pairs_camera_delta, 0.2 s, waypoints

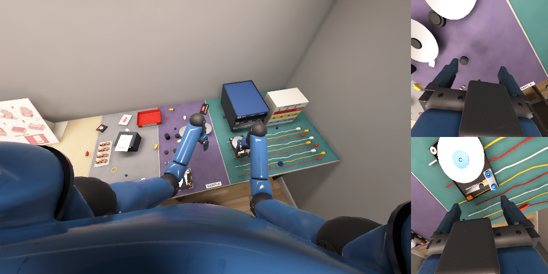R 243 87 826, -1 52 85, 100 5 -3, 94. L -37 41 847, 1 53 85, 74 57 -36, 94. Base. Camera 821, 0 -53 -85

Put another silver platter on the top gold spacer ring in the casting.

R: position x=+0 y=+1 z=+1 | L: position x=-30 y=-42 z=+26 rotation rx=-0.1 ry=+0.3 rz=+1.6 | base forward=+0 left=+1 turn_left=+0.0
